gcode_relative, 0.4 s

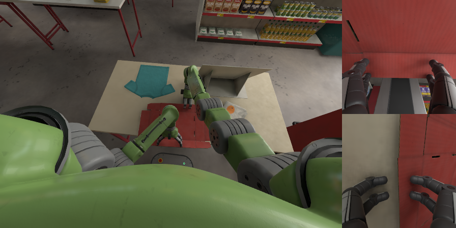R 526 -61 15, -41 -2 -91, -91 -5 41, 43, tips 18 -29 131, 18 29 131, -18 29 131, -18 -29 131. L 237 32 36, -35 -2 -94, 5 -100 0, 126, tips 19 74 147, 18 -74 146, -18 -74 147, -18 74 146. Base. Camera 94 7 774, 42 5 -91, 11 -99 0

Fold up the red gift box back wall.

T1 G91 G1 X-5.2 Y0.8 Z-0.1 A0.0 B0.0 C0.0 S42.6
T2 G91 G1 X-9.0 Y-0.7 Z-6.2 A-0.3 B2.9 C0.0 S126.1
